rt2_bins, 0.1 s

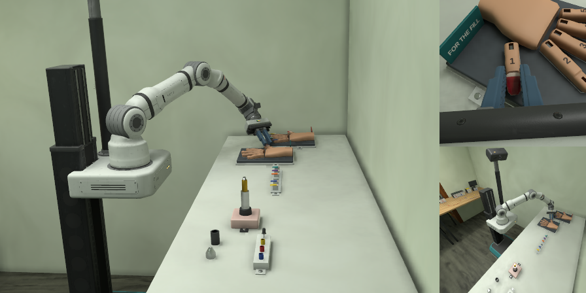R 536 446 51, 44 -66 -61, -83 -55 -1, 17. Base. Camera 661 -1678 581, -15 96 -25, 99 14 -4

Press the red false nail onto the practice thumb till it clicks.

0 128 128 127 128 128 128 254 128 128 128
